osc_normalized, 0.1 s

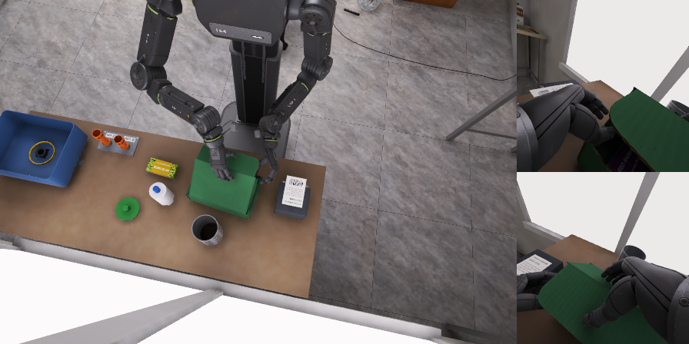R 479 40 947, -9 43 -90, 100 6 -7, 69, tips 13 -2 105, 18 80 105, 4 80 105, -10 80 102, -23 80 90. L 478 133 881, 75 -47 -47, -53 -85 0, 22, tips 12 -22 104, 18 -57 105, 4 -57 105, -11 -57 102, -23 -59 92. Base. Camera 815 193 1935, -32 -6 -94, -20 98 1

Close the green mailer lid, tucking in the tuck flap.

[0.000, 0.000, 0.000, 0.000, 0.000, 0.000, -0.70, 0.000, 0.000, 0.000, 0.000, 0.000, 0.000, 0.000, 0.000, 0.000, 0.000, 0.000, 0.000, 0.000, 0.000, 0.000, -0.024, 0.081, 0.002, 0.027, 0.018, -0.050, 0.44, 0.000, 0.000, 0.000, 0.000, 0.000, 0.000, 0.000, 0.000, 0.000, 0.000, 0.000, 0.000, 0.000, 0.000, 0.000, 0.000, 0.000, 0.000]
